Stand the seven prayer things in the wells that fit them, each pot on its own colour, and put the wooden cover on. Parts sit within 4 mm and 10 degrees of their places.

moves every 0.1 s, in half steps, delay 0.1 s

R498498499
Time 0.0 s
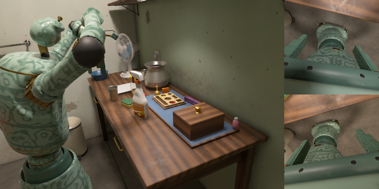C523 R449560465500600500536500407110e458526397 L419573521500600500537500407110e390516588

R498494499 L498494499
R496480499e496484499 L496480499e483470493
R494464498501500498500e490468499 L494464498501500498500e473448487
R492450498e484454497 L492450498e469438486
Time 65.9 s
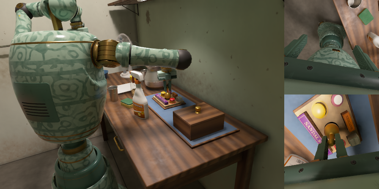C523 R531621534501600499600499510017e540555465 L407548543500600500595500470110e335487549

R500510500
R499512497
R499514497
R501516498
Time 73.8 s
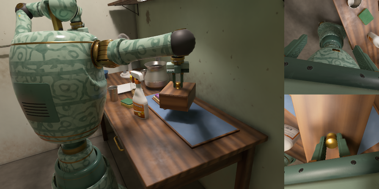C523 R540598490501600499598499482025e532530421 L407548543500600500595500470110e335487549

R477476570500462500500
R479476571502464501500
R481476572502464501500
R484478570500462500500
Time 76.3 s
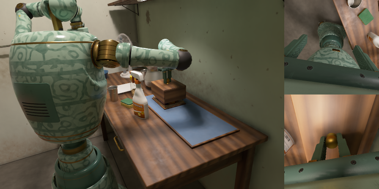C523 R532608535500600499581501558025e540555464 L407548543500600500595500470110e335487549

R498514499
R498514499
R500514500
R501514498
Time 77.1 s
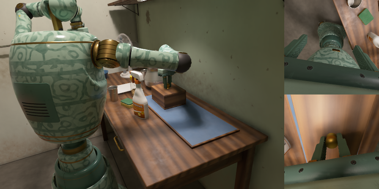C523 R532615534500600499581500558025e539558464 L407548543500600500595500470110e335487549

hold
R500500500500502500518
hold
hold
hold
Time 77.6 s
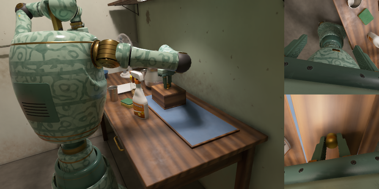C523 R532615534501600499582500558025e539558464 L407548543500600500595500470110e335487549

hold
hold
R499492497
R499482497
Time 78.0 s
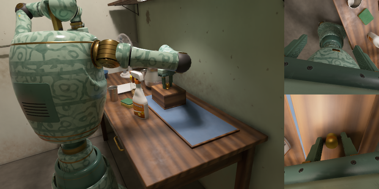C523 R532615534501600499582500558043e539558464 L407548543500600500595500470110e335487549

R498462499500500500540
R496442499500498500540
R483428493500498500540
R463426484500500500530
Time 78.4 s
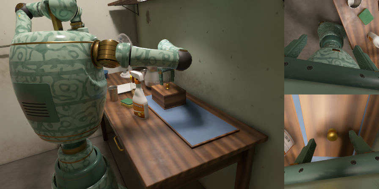C523 R531606534501600499581500558088e540555464 L407548543500600500595500470110e335487549

R450436480
R446454478
R454472481
R469484486
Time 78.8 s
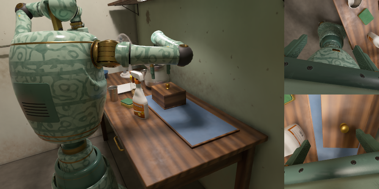C523 R522595531501600500582499558109e541550463 L407548543500600500595500470110e335487549

R483492493
R493496496
hold
hold
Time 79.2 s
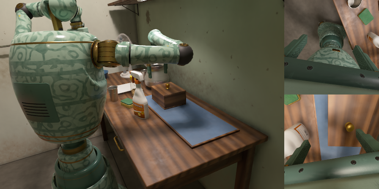C523 R518593529501600499582500558109e541549463 L407548543500600500595500470110e335487549

hold
hold
hold
hold
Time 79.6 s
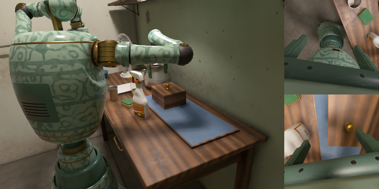C523 R518593529501600499582500558109e541549463 L407548543500600500595500470110e335487549

hold
hold
hold
hold
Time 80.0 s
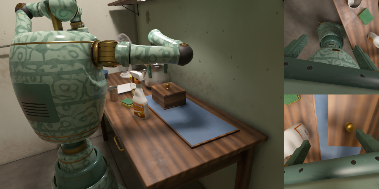C523 R518593529501600499582500558109e541549463 L407548543500600500595500470110e335487549

done
